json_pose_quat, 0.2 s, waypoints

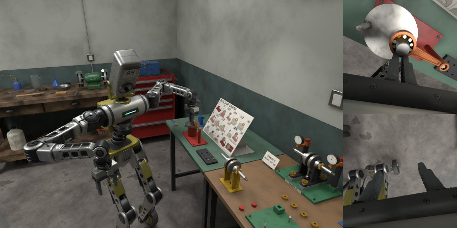R 330 -321 132, 0 0 -100, 0 -100 0, 70. L 176 490 148, 0 0 -100, 98 -22 0, 6. Base. Camera 1132 -723 850, -64 67 -39, 73 69 -2
{"right": {"position": [0.330, -0.321, 0.132], "rotation": [0.002, -1.000, 0.001, -0.001], "gripper": 0.070}, "left": {"position": [0.176, 0.490, 0.148], "rotation": [0.001, 0.781, 0.625, 0.001], "gripper": 0.006}, "base": [0.000, 0.000, 0.000]}

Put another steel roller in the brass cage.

{"left": {"position": [0.176, 0.490, 0.147]}}
